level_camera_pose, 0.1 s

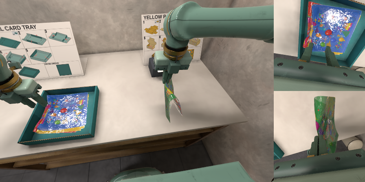R 117 328 302, 1 100 -1, 100 -1 3, 2. L -400 387 225, 0 100 0, 99 0 12, 36. Base. Head -8 53. Camera 1293, 0 80 60, 100 0 0
R529582326501600499600499503002 L400597306500600500599500512036 B500500500 E500500

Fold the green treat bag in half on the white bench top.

R516585324500600500600500503001
